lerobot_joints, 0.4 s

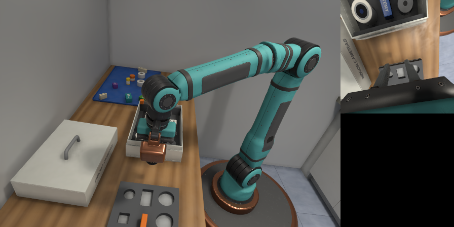R joints -43 -6 108 -1 78 -60, 450 360 942, 0 -1 -100, -98 -22 0, 40. Base. Camera 322 850 1442, 16 -82 -55, -96 -26 12
{"j1.pos": -43.0, "j2.pos": -6.0, "j3.pos": 107.8, "j4.pos": -0.6, "j5.pos": 78.3, "j6.pos": -59.5, "grip.pos": 37, "forward.pos": 0.0, "left.pos": 0.0, "turn_left.pos": 0.0}

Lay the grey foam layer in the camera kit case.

{"j1.pos": -52.4, "j2.pos": 0.7, "j3.pos": 101.2, "j4.pos": -0.1, "j5.pos": 78.2, "j6.pos": -49.6, "grip.pos": 37, "forward.pos": 0.0, "left.pos": 0.0, "turn_left.pos": 0.0}
